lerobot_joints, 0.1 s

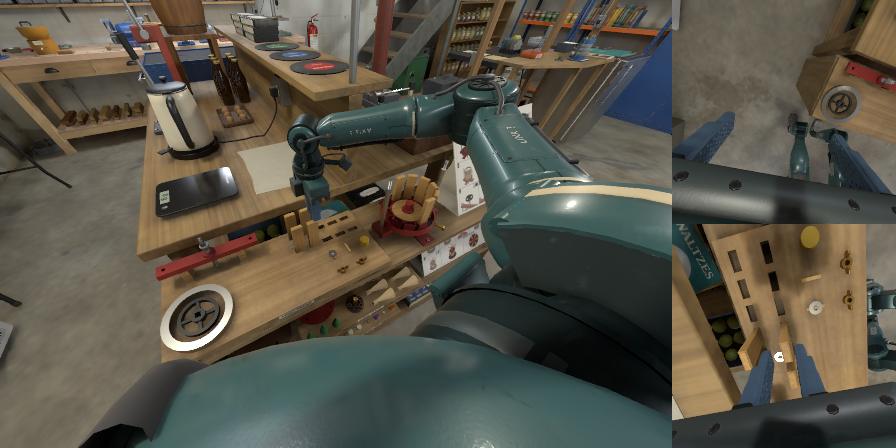R joints 96 49 -106 97 -87 78 -36, 481 -247 150, 0 0 -100, -99 12 0, 26. L joints 132 49 -115 80 -65 103 -152, 482 332 408, 0 0 -100, 0 -100 0, 110. Torso joints 367. Base. Head -35 46. Camera 95 -46 556, 56 -40 -72, -58 -82 0
{"right_j1.pos": 96.1, "right_j2.pos": 48.6, "right_j3.pos": -106.2, "right_j4.pos": 97.0, "right_j5.pos": -87.4, "right_j6.pos": 78.2, "right_j7.pos": -35.6, "right_grip.pos": 23, "left_j1.pos": 132.3, "left_j2.pos": 49.0, "left_j3.pos": -115.1, "left_j4.pos": 79.9, "left_j5.pos": -65.2, "left_j6.pos": 102.8, "left_j7.pos": -152.3, "left_grip.pos": 100, "t1.pos": 367.1, "forward.pos": 0.0, "left.pos": 0.0, "turn_left.pos": 0.0, "pan.pos": -35.2, "tilt.pos": 46.3}

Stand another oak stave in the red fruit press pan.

{"right_j1.pos": 95.2, "right_j2.pos": 47.6, "right_j3.pos": -106.1, "right_j4.pos": 96.9, "right_j5.pos": -87.9, "right_j6.pos": 77.5, "right_j7.pos": -34.5, "right_grip.pos": 23, "left_j1.pos": 132.2, "left_j2.pos": 49.1, "left_j3.pos": -115.1, "left_j4.pos": 80.2, "left_j5.pos": -65.3, "left_j6.pos": 102.5, "left_j7.pos": -152.2, "left_grip.pos": 100, "t1.pos": 369.0, "forward.pos": -0.3, "left.pos": -0.2, "turn_left.pos": 0.0, "pan.pos": -35.2, "tilt.pos": 46.3}
